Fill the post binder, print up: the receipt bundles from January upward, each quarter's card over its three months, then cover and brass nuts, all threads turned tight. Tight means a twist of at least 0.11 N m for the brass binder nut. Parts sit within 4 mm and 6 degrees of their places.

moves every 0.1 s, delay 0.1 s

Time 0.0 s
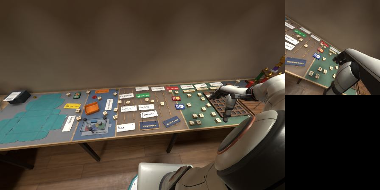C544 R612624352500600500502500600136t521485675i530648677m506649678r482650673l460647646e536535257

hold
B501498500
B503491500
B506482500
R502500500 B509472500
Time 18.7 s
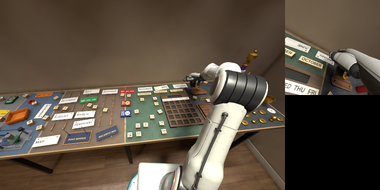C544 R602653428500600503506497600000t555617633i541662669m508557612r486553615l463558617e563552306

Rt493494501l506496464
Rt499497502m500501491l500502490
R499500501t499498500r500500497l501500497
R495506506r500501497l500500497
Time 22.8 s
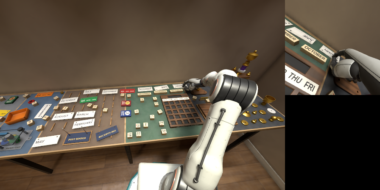C544 R606669431499600504490496599000t547611634i541659671m507557591r486554583l469554577e570561314

R500499499500500500500i499494502
R500494499499500500500
R500487498i499495502
R500478496i500499501
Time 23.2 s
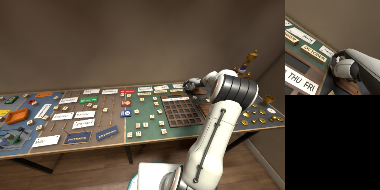C544 R606667431499600504490496599000t547611634i541653673m507557591r486554583l469554577e570560313

R500471494i500502500
R500472494i500503499
R500479495i500502499
R500488496
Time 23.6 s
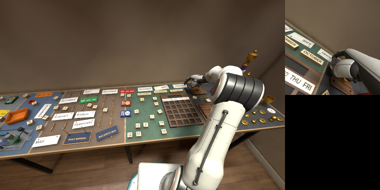C544 R607656429499600504490496599000t547611634i540655673m507557591r486554583l469554577e568556309

hold
hold
hold
hold
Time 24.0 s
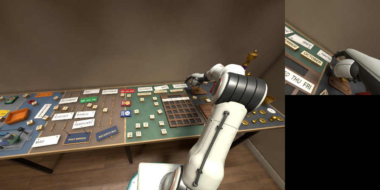C544 R607654428499600503490497599000t547611634i541656672m507557591r486554583l469554577e568556309

R489503501
R478507504
R468511506500500499500
R462513506
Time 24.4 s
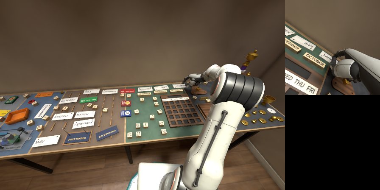C544 R598658430499600503490497599000t547611634i541656672m507557591r486554583l469554577e565555309

R460514506
R461514506
R470513505500500500500
R479512503
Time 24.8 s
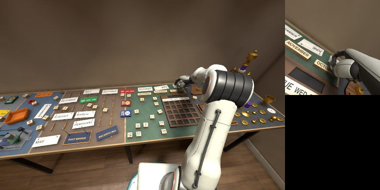C544 R582664433500600503490497599000t547611634i541656672m507557591r486554583l469554577e559555311

R489512501
R496513500
R503510500
R508505500
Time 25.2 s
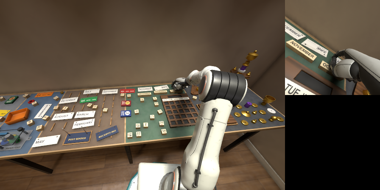C544 R580670434500600503490497599000t547611634i541656672m507557591r486554583l469554577e559556313

R511502500
R512501500
R509497500
R506493501
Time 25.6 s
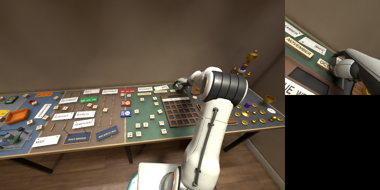C544 R584669434499600504489496599000t547611634i541657672m507557591r486554583l469554577e561557314

R510492506
R517493513
R524496517
R526498519
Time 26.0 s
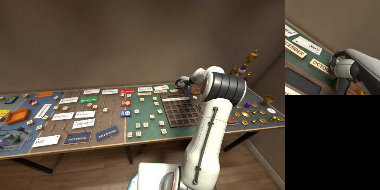C544 R591667439500600503490497599000t547611634i541656672m507557591r486554583l469554577e564561317

R526499519
R523500517
R514504510
R506508503
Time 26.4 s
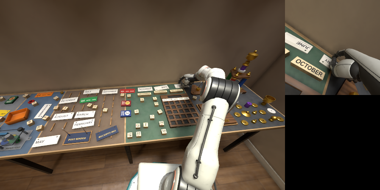C544 R600668446499600502490498599000t547611634i541656672m507557591r486554583l469554577e569570323

R502506496
R501503491
R501502487
R500501486
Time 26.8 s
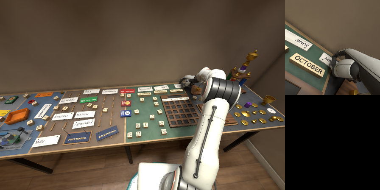C544 R602670444500600504490496599000t547611634i541658671m507557591r486554583l469554577e569568322

R500501486
R500499488i500497502
R500493492i500496502
R500486496i500496502
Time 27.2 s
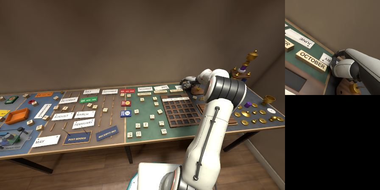C544 R602669439500600504490496599000t547611634i541656673m507557591r486554583l469554577e569565319

R501481495
R504479491i500501499
R507478483
R509477477
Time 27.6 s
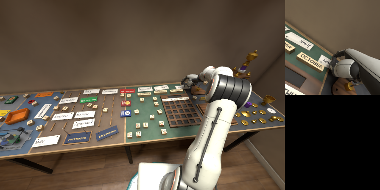C544 R604661435500600503490497599000t547611634i541655672m507557591r486554583l469554577e568560314

R508479478
R506484483
R503492490
R501497497
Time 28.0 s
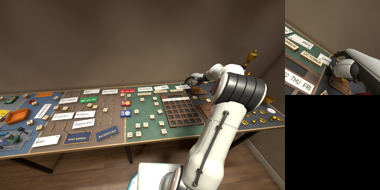C544 R607654428500600504490496599000t547611634i541656672m507557591r486554583l469554577e567555308

hold
hold
hold
Rt500498503i499500501
Rt498478522i494498502m501501502r500500501
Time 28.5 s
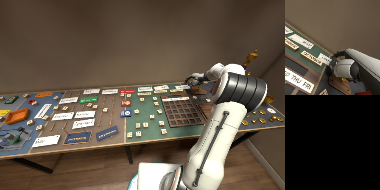C544 R607654428500600503490497599000t547611635i541656672m507557591r486554583l469554577e567556309

Rt490434543i488495503m501502507r500500502l500500502
Rt484397539i488493503m501503510r500501505l501500502
Rt482408520i489494502m501501508r500503508l501501506
Rt483435499i492497501m500503507
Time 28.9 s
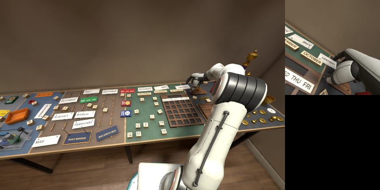C544 R607654428500600503490497599069t532515681i527650676m509559600r486555588l470554580e567556309

Rt490470494m500503505r500502504
Rr500501502
Rr500501502l500501501
Rt499504501i499494502
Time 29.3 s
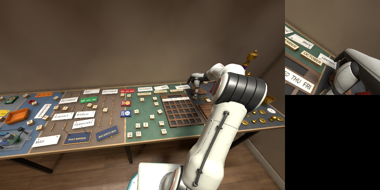C544 R607654428500600503490497599099t522485675i522649676m509562605r486557593l470555584e567556309

R500492500t499512501i499487502
R501482503500499500500t500516501i500483501
R503479516499498500500t500513500i500488500l501500500
R507485531498496500500t500512500i500490500
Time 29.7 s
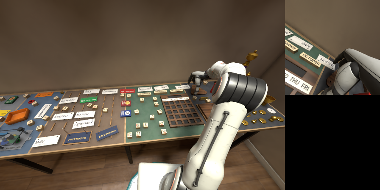C544 R608648432500600503488497599075t522501676i521631678m509562605r486557594l469555584e568557310

R508494539498495500500t500513500i500489500
R508500538499496500500t500514500i500488500
R507505531500497499500t500512500i500489500
R505510520500498499500t500510496i500488492
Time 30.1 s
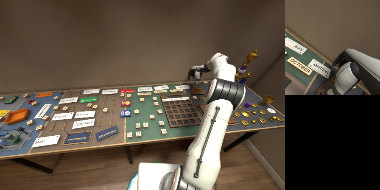C544 R611648447500600499482501598052t522516677i521618678m509562605r486557594l470555584e574574324

R503511511t500509490i501488486
R501506505501499500500t501508490i500494494
Rt501509503i501491501m500500498r500500498l500501498
Rt499494508i500499496m500499500r500499500l500500501
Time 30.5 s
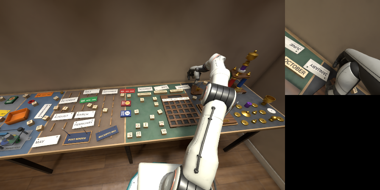C544 R612651450500600499480501598035t522528669i522605670m509562605r486557593l470555584e575580328

Rt499495503r500500501l500500501
Rt499499490m500500501
Rt500504488
Rt500510495i501493498m500500499r500500498l501500498
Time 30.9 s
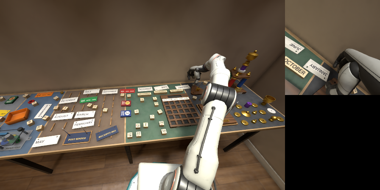C544 R612651450500600499480501598035t522527666i522605663m509562605r486557594l470555585e575580327

Rt500499499i500501500m500500501r499500500l501500500
Rt500499498i500502501m500500501
Rt500497496m500500501r500500501l500500501
R496500499
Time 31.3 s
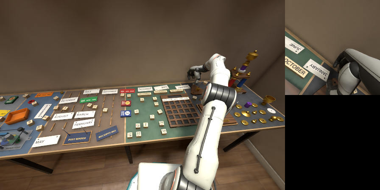C544 R612651450500600499480501598034t522528663i522605664m509562606r486557594l470555585e575579327

R489504500t500500499
R479509501
R470514501501501500500
R467518501
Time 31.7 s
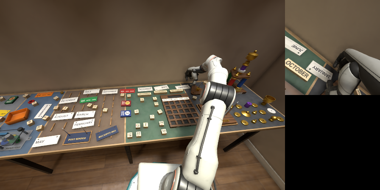C544 R604656451500600500481500598034t522528662i522605664m509562606r486557594l470555585e571575327

R471523501
R480525500
R489522499
R497515499
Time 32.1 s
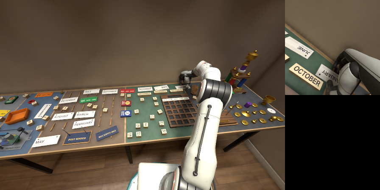C544 R594666451500600500481500598034t522528662i522605664m509562606r486557594l470555585e568574327

hold
hold
hold
R500499499
